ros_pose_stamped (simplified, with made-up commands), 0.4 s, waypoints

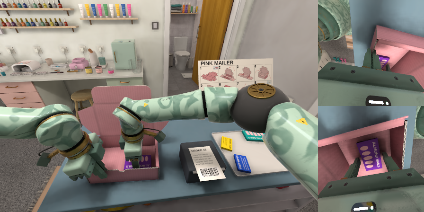R 462 77 878, 0 -1 -100, -100 -6 0, 65. L 395 172 907, 2 -27 -96, 100 6 0, 2. Base. Head 0 35. Camera 164 0 1311, 83 0 -56, 0 -100 0
right_pose: {position: {x: 0.4622, y: 0.0774, z: 0.8781}, orientation: {x: 0.728, y: -0.686, z: 0.004, w: 0.002}}
right_gripper: {position: 0.0651}
left_pose: {position: {x: 0.3952, y: 0.1720, z: 0.9070}, orientation: {x: 0.679, y: 0.721, z: -0.091, w: 0.099}}
left_gripper: {position: 0.0023}
base: {forward: 0.0000, left: 0.0000, turn_left: 0.000}
head: {pan: 0.000, tilt: 0.612}

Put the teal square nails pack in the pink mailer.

right_pose: {position: {x: 0.4612, y: 0.0526, z: 0.9559}, orientation: {x: 0.726, y: -0.687, z: 0.003, w: 0.003}}
left_pose: {position: {x: 0.3947, y: 0.1713, z: 0.9075}, orientation: {x: 0.679, y: 0.721, z: -0.094, w: 0.100}}
left_gripper: {position: 0.0004}
base: {forward: 0.0001, left: -0.0003, turn_left: 0.000}
